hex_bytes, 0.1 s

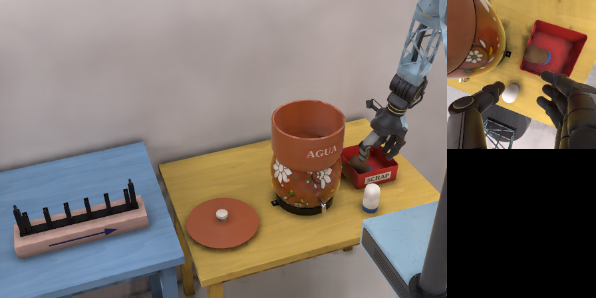R 444 1108 1469, -22 97 12, 83 12 55, 77, tips 0 -46 176, 30 46 178, 0 54 178, -30 45 178. Camera 1286, -3 59 81, 100 5 0

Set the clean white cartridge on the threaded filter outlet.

77779F8277A97928F58448008008008008008008007EF800800800800
